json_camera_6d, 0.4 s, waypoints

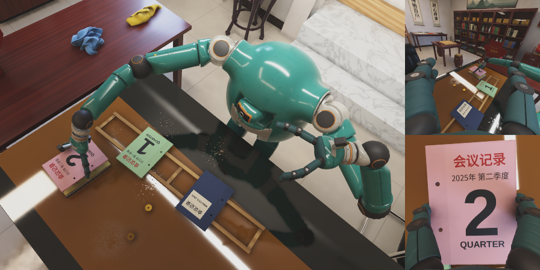R -518 112 1137, -37 71 60, -70 -64 32, 126, tips 0 -82 141, 12 81 143, -12 82 141. L 211 39 724, -100 -5 0, 4 -89 46, 126, tips 0 75 145, 12 -74 147, -12 -74 147. Base. Camera 1904, 9 -50 -86
{"right": {"position": [-0.518, 0.112, 1.137], "rotation": [-0.610, 0.297, -0.735, -0.699, -0.639, 0.321], "gripper": 0.126, "thumb": [0.000, -0.082, 0.141], "index": [0.012, 0.081, 0.143], "middle": [-0.012, 0.082, 0.141]}, "left": {"position": [0.211, 0.039, 0.724], "rotation": [0.020, -0.457, -0.889, 0.043, -0.888, 0.458], "gripper": 0.126, "thumb": [0.000, 0.075, 0.145], "index": [0.012, -0.074, 0.147], "middle": [-0.012, -0.074, 0.147]}, "base": [0.000, 0.000, 0.000]}

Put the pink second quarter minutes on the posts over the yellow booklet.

{"right": {"position": [-0.520, 0.119, 1.145], "rotation": [-0.607, 0.299, -0.736, -0.697, -0.645, 0.313], "gripper": 0.126, "thumb": [0.000, -0.057, 0.149], "index": [0.012, 0.060, 0.150], "middle": [-0.012, 0.062, 0.148]}, "left": {"position": [0.212, 0.039, 0.723], "rotation": [0.017, -0.456, -0.890, 0.050, -0.888, 0.457], "gripper": 0.126, "thumb": [0.000, 0.075, 0.145], "index": [0.012, -0.074, 0.147], "middle": [-0.012, -0.074, 0.147]}, "base": [0.000, 0.000, 0.000]}
